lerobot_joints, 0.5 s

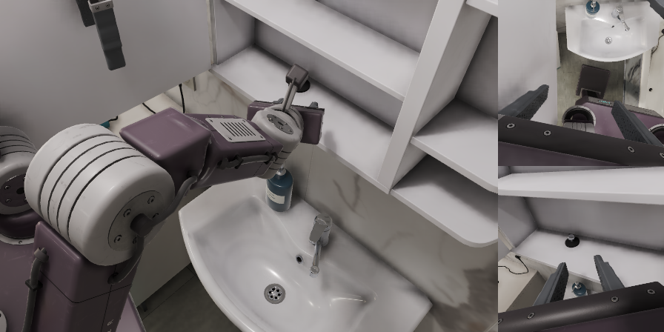R joints -22 18 110 101 20 61, 535 93 1368, 61 59 -53, 73 -68 7, 46. L joints 10 -10 77 0 113 -10, 261 224 1526, 0 0 -100, 0 -100 0, 110. Torso joints 905. Camera 169 -395 1938, 31 56 -77, 88 -48 0
{"right_j1.pos": -21.6, "right_j2.pos": 18.0, "right_j3.pos": 109.7, "right_j4.pos": 101.2, "right_j5.pos": 19.6, "right_j6.pos": 60.9, "right_grip.pos": 42, "left_j1.pos": 10.2, "left_j2.pos": -9.8, "left_j3.pos": 77.1, "left_j4.pos": -0.2, "left_j5.pos": 112.7, "left_j6.pos": -10.2, "left_grip.pos": 100, "t1.pos": 904.9}

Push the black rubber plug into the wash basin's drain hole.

{"right_j1.pos": -39.3, "right_j2.pos": 36.9, "right_j3.pos": 84.1, "right_j4.pos": 116.0, "right_j5.pos": -10.3, "right_j6.pos": 69.1, "right_grip.pos": 42, "left_j1.pos": 10.3, "left_j2.pos": -9.8, "left_j3.pos": 77.0, "left_j4.pos": 0.0, "left_j5.pos": 112.7, "left_j6.pos": -10.3, "left_grip.pos": 100, "t1.pos": 904.9}
